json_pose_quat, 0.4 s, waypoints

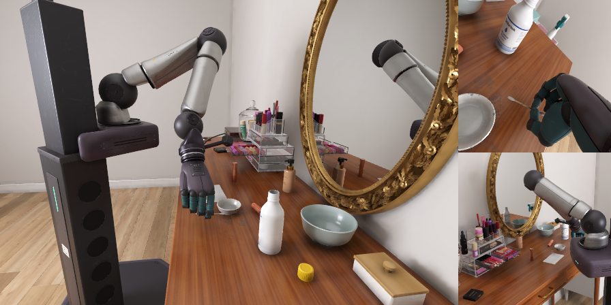R 17 -412 28, 0 0 -100, -58 -82 0, 0, tips 18 39 106, 20 52 107, 6 45 65, -10 41 58, -22 41 52. Camera -354 -749 328, 78 56 -26, 59 -81 2
{"arm": {"position": [0.017, -0.412, 0.028], "rotation": [0.001, 0.953, -0.304, -0.001], "gripper": 0.000, "thumb": [0.018, 0.039, 0.106], "index": [0.020, 0.052, 0.107], "middle": [0.006, 0.045, 0.065], "ring": [-0.010, 0.041, 0.058], "little": [-0.022, 0.041, 0.052]}}

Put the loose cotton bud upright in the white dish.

{"arm": {"position": [0.025, -0.413, 0.037], "rotation": [0.000, 0.960, -0.279, -0.004], "thumb": [0.018, 0.042, 0.105], "index": [0.020, 0.049, 0.106], "middle": [0.007, 0.045, 0.065], "ring": [-0.010, 0.043, 0.057], "little": [-0.021, 0.041, 0.052]}}
